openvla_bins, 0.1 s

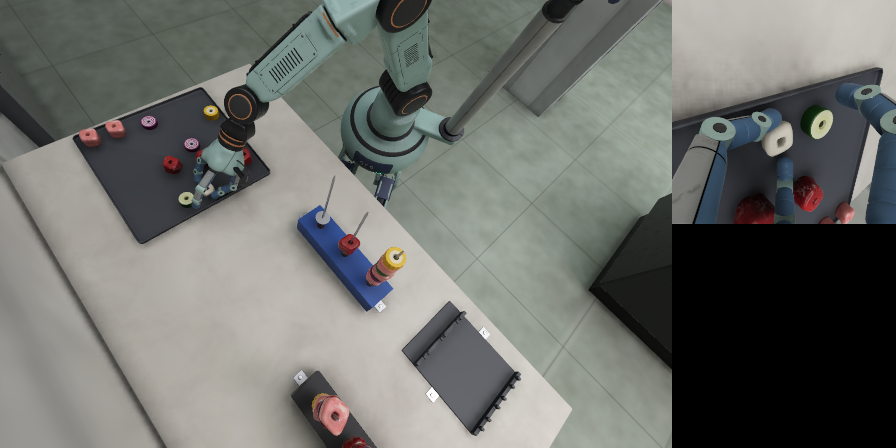R -315 -78 782, -52 69 51, -81 -21 -54, 66, tips 0 -12 146, 50 29 147, -46 28 147. Base. Camera 743, 16 -41 -90

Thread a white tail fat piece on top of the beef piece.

128 128 128 128 128 128 115 128 130 129 128 128 128 132 126 128 128 128 128
